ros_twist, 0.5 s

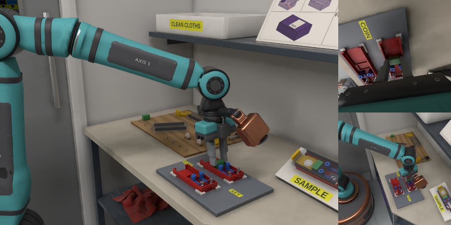R 576 -310 47, 6 -10 -99, 100 -3 6, 29. Camera -48 -973 482, 54 78 -31, 82 -57 -2

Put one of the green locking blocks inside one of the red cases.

twist: {linear: {x: 0.004, y: -0.005, z: -0.006}, angular: {x: 0.14, y: 0.09, z: 0.00}}
gripper: {position: 0.025}
